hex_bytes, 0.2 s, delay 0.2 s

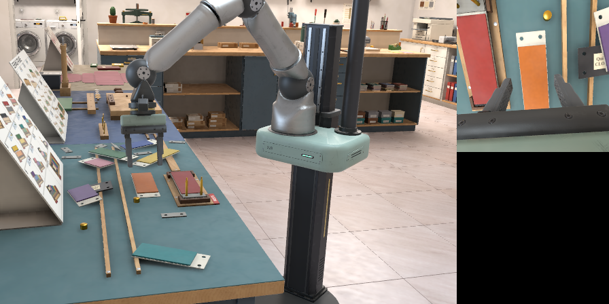R -200 405 1283, 7 98 -21, -96 1 -27, 65. Camera 471, 1 28 96, 100 -4 0

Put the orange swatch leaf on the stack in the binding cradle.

80E80988A7F77E27FB68A
